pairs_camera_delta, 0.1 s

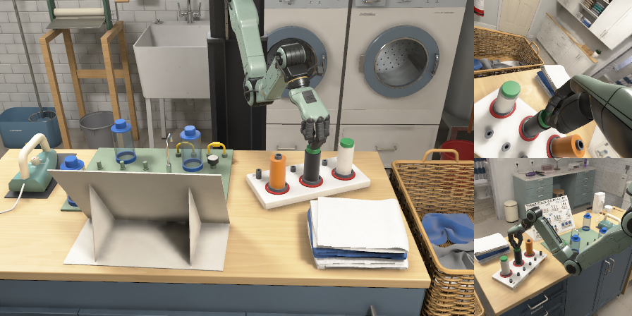R 232 -51 1436, 2 86 51, 40 46 -79, 4, tips 20 45 149, 30 68 150, 8 68 150, -13 49 80. Camera 1725, -2 -86 -51

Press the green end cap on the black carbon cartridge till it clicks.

position x=+0 y=+8 z=+5 rotation rx=-0.1 ry=-0.1 rz=+0.0 thumb thumb_x=+0 thumb_y=+0 thumb_z=+0 index index_x=+1 index_y=+0 index_z=+1 middle middle_x=+0 middle_y=+1 middle_z=+0 ring ring_x=+0 ring_y=+0 ring_z=+0
